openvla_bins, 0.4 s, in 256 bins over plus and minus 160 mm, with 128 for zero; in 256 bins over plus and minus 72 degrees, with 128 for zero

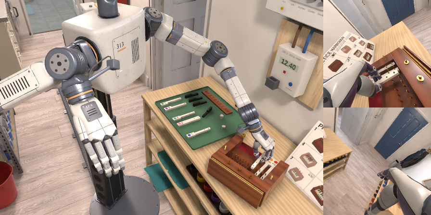R -131 105 644, -1 79 61, 60 49 -63, 96, tips 15 -12 123, 21 106 124, 4 106 125, -13 107 122, -28 104 102. L 444 228 1212, 0 82 57, -75 -38 54, 7, tips 15 -36 124, 23 -58 126, 7 -58 125, -10 -43 56, -22 -42 51. Base. Camera 1056, 0 -79 -61

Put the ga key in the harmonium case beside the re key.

128 128 128 128 128 128 255 128 128 128 128 128 128 128 128 128 128 128 128 128 128 128 126 131 129 128 130 130 0 128 128 128 128 128 128 128 128 128 128 128 128 128 128 128 128 128 128
